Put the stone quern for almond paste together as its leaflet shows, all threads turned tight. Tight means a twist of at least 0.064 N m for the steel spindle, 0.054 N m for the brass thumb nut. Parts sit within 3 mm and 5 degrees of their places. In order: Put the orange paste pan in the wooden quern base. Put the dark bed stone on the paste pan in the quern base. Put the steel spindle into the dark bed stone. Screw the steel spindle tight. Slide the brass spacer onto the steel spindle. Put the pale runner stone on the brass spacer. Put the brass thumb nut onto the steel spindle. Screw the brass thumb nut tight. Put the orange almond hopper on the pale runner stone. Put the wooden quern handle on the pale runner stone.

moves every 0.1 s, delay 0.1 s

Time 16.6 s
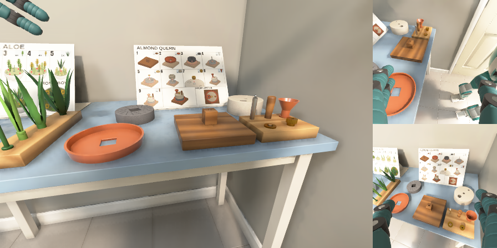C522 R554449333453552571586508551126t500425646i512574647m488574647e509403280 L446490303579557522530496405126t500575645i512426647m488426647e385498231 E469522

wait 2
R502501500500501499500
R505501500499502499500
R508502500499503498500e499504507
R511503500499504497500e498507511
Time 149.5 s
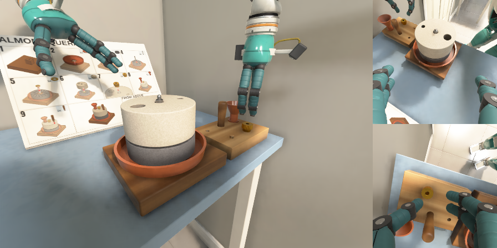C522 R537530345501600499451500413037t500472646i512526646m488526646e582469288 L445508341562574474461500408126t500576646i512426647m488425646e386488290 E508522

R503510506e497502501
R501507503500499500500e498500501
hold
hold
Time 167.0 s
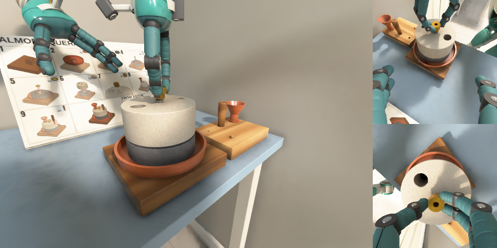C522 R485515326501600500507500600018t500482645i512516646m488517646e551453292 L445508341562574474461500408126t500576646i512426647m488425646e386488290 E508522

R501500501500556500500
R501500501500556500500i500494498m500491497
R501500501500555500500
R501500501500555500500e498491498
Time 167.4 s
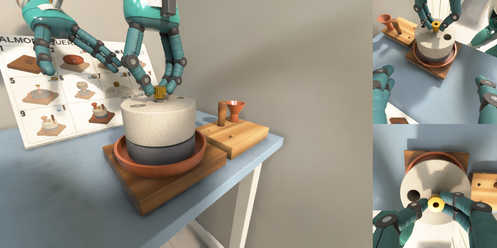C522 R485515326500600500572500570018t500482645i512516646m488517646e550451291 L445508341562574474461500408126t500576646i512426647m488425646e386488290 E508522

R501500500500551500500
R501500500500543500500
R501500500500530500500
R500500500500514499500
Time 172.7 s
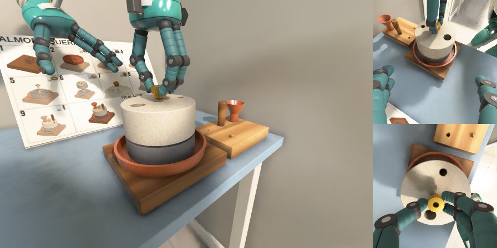C522 R485514327500600500584500446021t500480646i512518646m488519647e551460293 L445507341562574474461500408126t500576646i512426647m488425646e386487290 E508522

Rt500504499i500499500m500496499
Rt500508498i500497499m500493498
Rt500508497i500497498
Rt500508497i500495498m500493498
R500500500500508500500t500508497m500492498
R500500500500522500500t500508497m500492497
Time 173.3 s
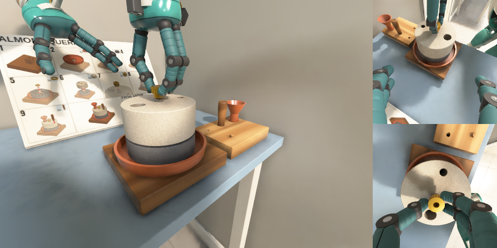C522 R485514327500600500583500444019t500482646i512517646m488519647e551460293 L445507341562574474461500408126t500576646i512426647m488425646e386487290 E508522

R501500500500536500500i500494498
R501500501500547500500t500509497e500496499
R501500501500553500500
R500500501500555500500t500510496i500493498m500491497
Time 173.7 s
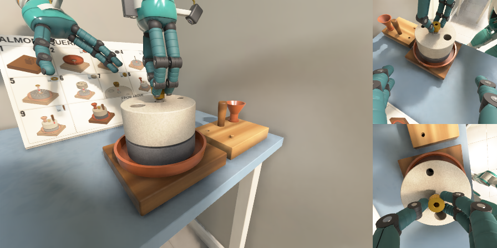C522 R485515327501600500539500408018t500482646i512517646m488519647e551460293 L445508341562574474461500408126t500576646i512426647m488425646e386488290 E508522

R500500501500556500500t500511496m500489497
R501500501500556500500i500492497e501496500
R501500501500556500500
R501500501500556500500t500510496
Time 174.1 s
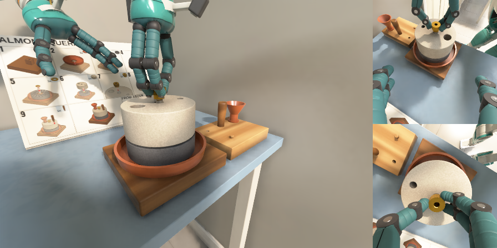C522 R486515327501600500459500409018t500483645i512517646m488519647e551459293 L445508341562574474461500408126t500576646i512426647m488425646e386488290 E508522

R501500501500555500500e501495499
R501500501500555500500
R500500501500556500500
R501500501500556500500
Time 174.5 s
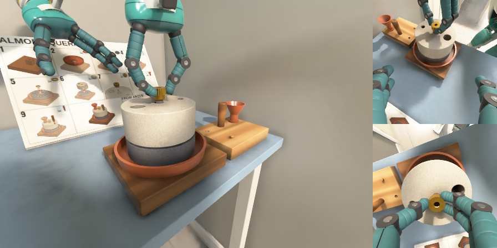C522 R486515326501600500405501468018t500483645i512517646m488519647e552458293 L445508341562574474461500408126t500576646i512426647m488425646e386488290 E508522

R501500501500556500500e501494500
R501500501500556500500
R501500501500556499500
R501500501500555499500
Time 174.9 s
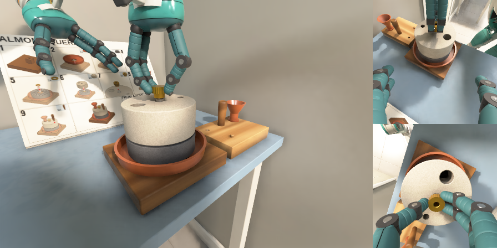C522 R486514326500600500413500549018t500483645i512517646m488518647e552456293 L445507341562574474461500408126t500576646i512426647m488425646e386488290 E508522

R501500501500555500500e500493499
R501500501501556500500
R501500501500556499500
R501500501500556500500
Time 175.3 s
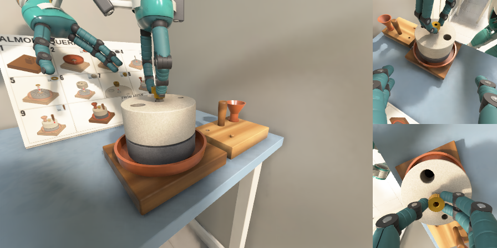C522 R486515326500600500476500597018t500482645i512517646m488518647e552454292 L445507342562574474461500408126t500576646i512426647m488425646e386487290 E508522

R501500501500556500500e500492498
R501500501500555500500
R501500501500555499500
R501501501500556500500
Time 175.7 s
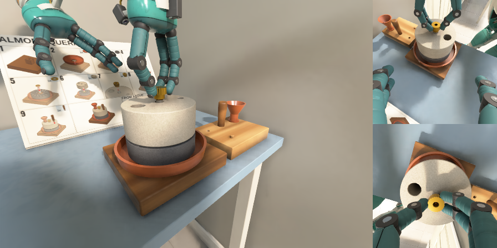C522 R485515326500600500555500583018t500482645i512516646m488517647e551452292 L445508341562574474461500408126t500576646i512426647m488425646e386488290 E508522

R501501501500556500500e500493498
R501500501500556500500
R501500500500551500500
R500501500500543500500
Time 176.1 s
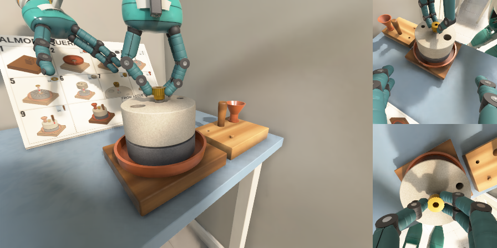C522 R485515326500600500599500516018t500482645i512516646m488517647e550450291 L445508341562574474461500408126t500576646i512426647m488425646e386488290 E508522

R500500500499529500500
R500500500499513500500
hold
hold
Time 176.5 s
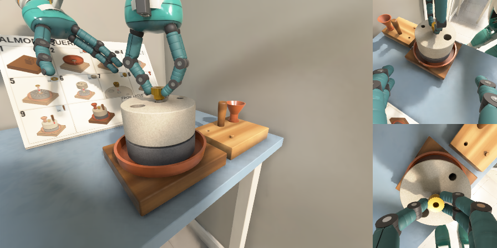C522 R485515326500600500598500481018t500482645i512516646m488517647e550449291 L445508341562574474461500408126t500576646i512426647m488425646e386488290 E508522

Rt500509497i500495498m500494498
Rt500503499i500498499m500498499
Rt500499500i500501500m500501500
Rt500498500i500502500m500502500
Rt500497500i500503500m500503500
Rt500496500i500504500m500504500
Rt500496500i500505500m500504500
hold
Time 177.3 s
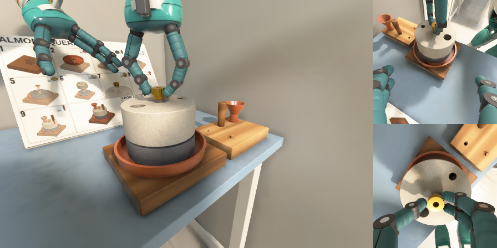C522 R485515326500600500598500482026t500478646i512520646m488522647e550449291 L445508341562574474461500408126t500576646i512426647m488425646e386488290 E508522

hold
hold
R501500500500498500500
R501500500500486500500e501497499
R501500500501471500500
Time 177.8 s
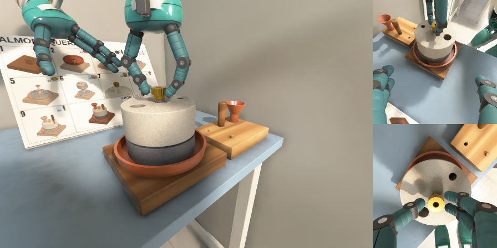C522 R485515326500600500599500483031t500476646i512523646m488524647e550449291 L445508341562574474461500408126t500576646i512426647m488425646e386488290 E508522

R501500500501458500500
R501500499500449500500
R501500499500446500500
R501500500500445500500e501504501
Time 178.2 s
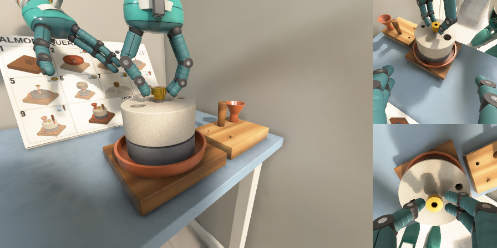C522 R486515326500600500592500539031t500476646i512523646m488524647e551451291 L445508341562574474461500408126t500576646i512426647m488425646e386488290 E508522

R500500500500444500500
R500499500500444500500
R501500500500445500500e501505501
R501500501500445500500
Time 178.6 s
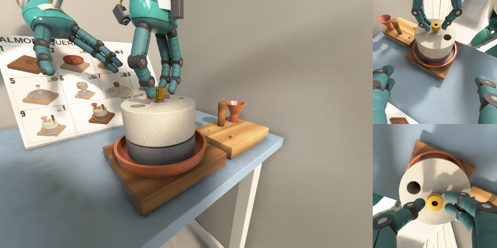C522 R486515326500600500534500594031t500476646i512523646m488524647e551453292 L445508341562574474461500408126t500576646i512426647m488425646e386488290 E508522

R500500501500444500500
R500501500500444500500e500504501
R500500500501445500500
R500500501501445500500
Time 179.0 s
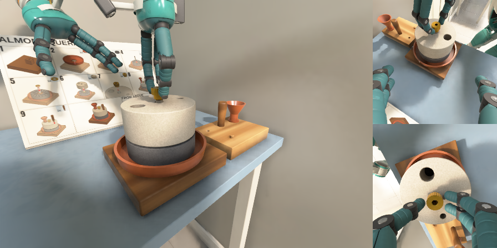C522 R486515326501600500453501588031t500476646i512523646m488524647e551455292 L445508341562574474461500408126t500576646i512426647m488425646e386488290 E508522

R500500501500444500500e500503500
R500501501500444500500
R500500500500445500500
R500500500500445500500
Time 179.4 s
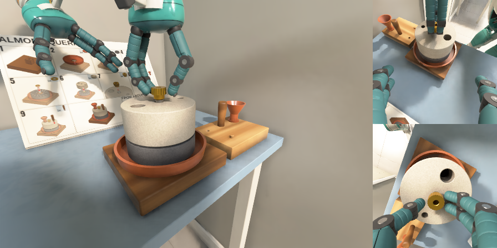C522 R486515327500600500403500526031t500476646i512523646m488524647e552457292 L445507341562574474461500408126t500576646i512426647m488425646e386488290 E508522

R499499501500444500500e499501500
R499500500500444500500
R499500500501445500500
R500501500501445500500e499503501
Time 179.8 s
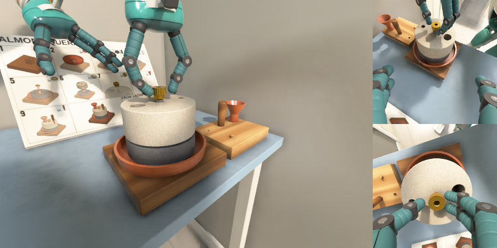C522 R486515327500600500416500446031t500476646i512523646m488524647e552458293 L445508341562574474461500408126t500576646i512426647m488425646e386488290 E508522

R500500500500444499500
R499500500500444500500
R499500500500445500500e500501500
R500500500500445500500
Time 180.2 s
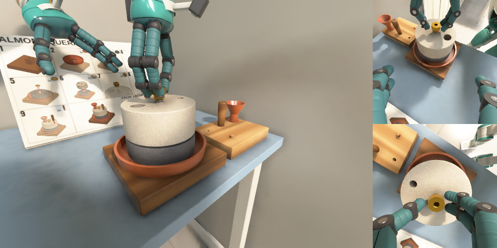C522 R486515327501600500482500402031t500476646i512523646m488524647e551460293 L445507341562574474461500408126t500576646i512426647m488425646e386488290 E508522

R500499500501445500500
R499500500500446500500e501501499
R500500500500453500500
R499500500500463500500t500505500i500497501m500495500
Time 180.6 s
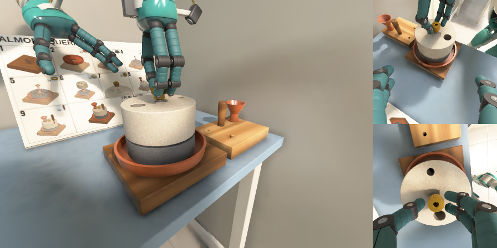C522 R485515327501600500560500420031t500476646i512523646m488524647e551460293 L445507341562574474461500408126t500576646i512426647m488425646e386488290 E508522

R499501500500478500500i500496501m500494500
R500500500t500505500m500494500
Rt500505500i500494500m500494500
Rt500505500i500494500m500499500
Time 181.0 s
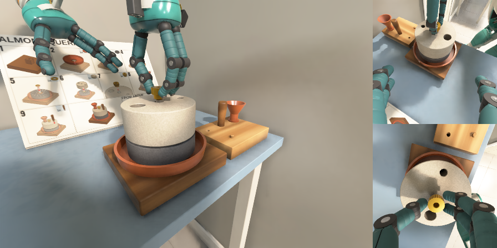C522 R485515327501600500584499446023t500480646i512520647m488519647e551461293 L445508341562574474461500408126t500576646i512426647m488425646e386488290 E508522

Rt500500499i500494499m500500499
Rt500502499i500498499m500497499
Rt500506498i500496498m500493498
Rt500511497i500494498m500490498
Rt500510497m500492498
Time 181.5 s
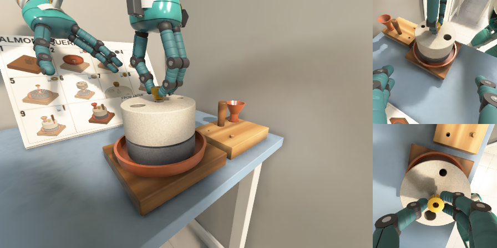C522 R485515327501600500584500445018t500482646i512517647m488518647e551461293 L445507341562574474461500408126t500576646i512426647m488425646e386488290 E508522

R500500500500502500500i500494498
R500500500500515500500m500491497
R500500500500529500500i500493498
R500500501500542500500t500510497e501496499
R500500501500551500500
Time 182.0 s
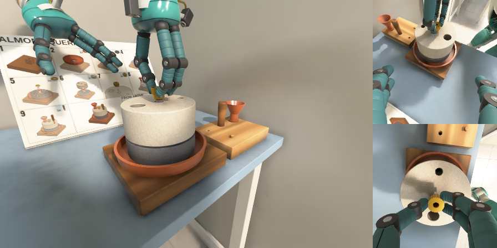C522 R485515327501600500575500433018t500482646i512516647m488518647e551461293 L445507341562574474461500408126t500576646i512426647m488425646e386488290 E508522

R501500501500555500500t500510496i500492497m500490497
R501500501500555500500t500511496i500491497
R501500501500555500500m500489496e500496500
R501500501500556500500
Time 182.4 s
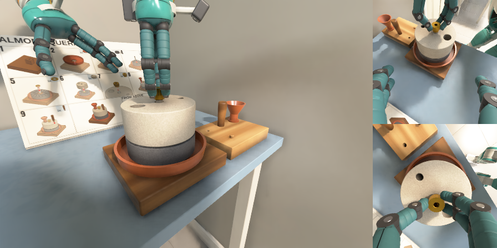C522 R486515327501600500509500400017t500483646i512517647m488518647e551460293 L445508341562574474461500408126t500576646i512426647m488425646e386488290 E508522

R501500501500556500500
R501500501500556500500e501496499
R501500502500556500500
R501500502500555500500
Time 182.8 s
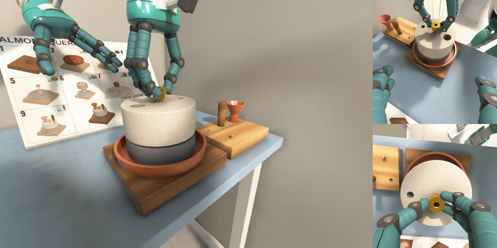C522 R486515326501600500426500433017t500483646i512517647m488518647e552459293 L445507341562574474461500408126t500576646i512426647m488425646e386488290 E508522

R501501501500555500500e501496500
R501500501500556500500
R501500501500556500500
R501500501500556500500e501494499
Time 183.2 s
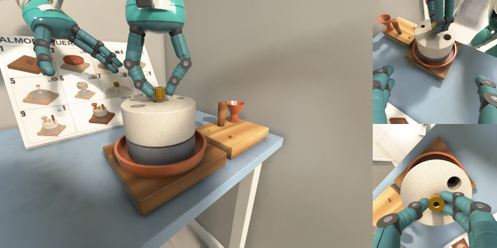C522 R486515326501600500400501509017t500483646i512517647m488518647e552457293 L445508341562574474461500408126t500576646i512426647m488425646e386488290 E508522

R501501501500556499500
R501500501500555499500
R501500501500555500500
R502501501500556500500e501495499
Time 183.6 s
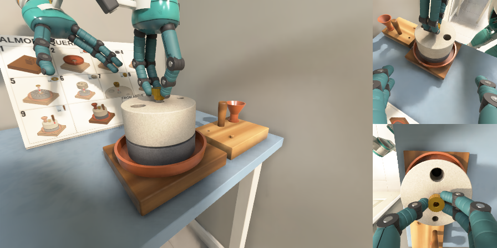C522 R486515326501600500439501579017t500483646i512517647m488517647e552456292 L445507341562574474461500408126t500576646i512426647m488425646e386488290 E508522

R502501501500556500500
R501501501500556499500
R501501501500556499500e499494499
R501500501500556500500
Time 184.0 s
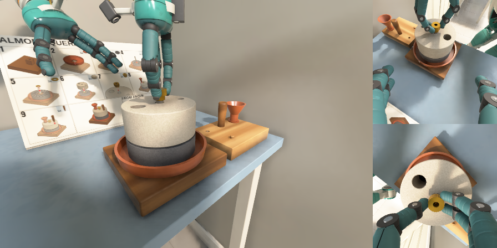C522 R485516326500600500517500599017t500482646i512516647m488517647e551454292 L445508341562574474461500408126t500576646i512426647m488425646e386488290 E508522

R501501500500555500500
R501501500500555499500e498493498
R501501500500555499500
R501501501500554500500
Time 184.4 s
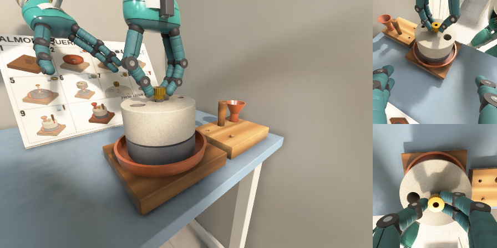C522 R485515326500600500578500563017t500482646i512516647m488517647e550451291 L445507341562574474461500408126t500576646i512426647m488425646e386487290 E508522

R501501500499547500500e498495499
R501501500499538500500
R500501500500522500500
hold
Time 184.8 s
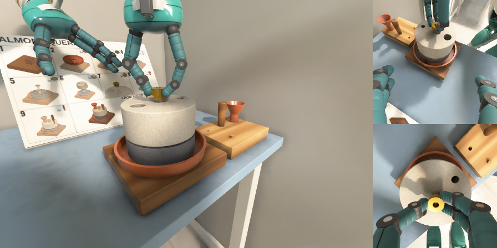C522 R485515326500600500600500494017t500482646i512516647m488517647e550449291 L445508341562574474461500408126t500576646i512426647m488425646e386488290 E508522

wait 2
Rt500506498i500496499m500495499
Rt500499500i500499500m500499500
Rt500498500i500502500m500501500
Rt500497500i500503500m500503500
Rt500497500i500504500m500504500
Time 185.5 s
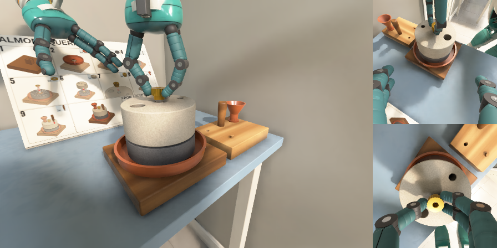C522 R485515326500600500598500482021t500480646i512517647m488518647e550449291 L445508341562574474461500408126t500576646i512426647m488425646e386488290 E508522

R500500500t500495500i500506500m500506500
Rm500504500
hold
Rt500500499
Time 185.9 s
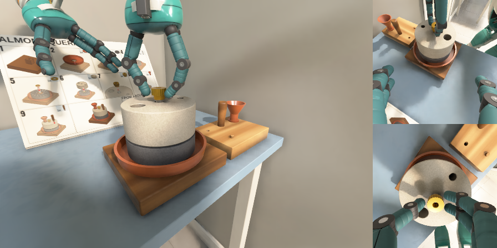C522 R485515326500600500598500482030t500476646i512522647m488523647e550449291 L445507341562574474461500408126t500576646i512426647m488425646e386488290 E508522

hold
R500500500500492500500
R501500500500479500500
R502500500500465500500
R501500500500454500500e501504501
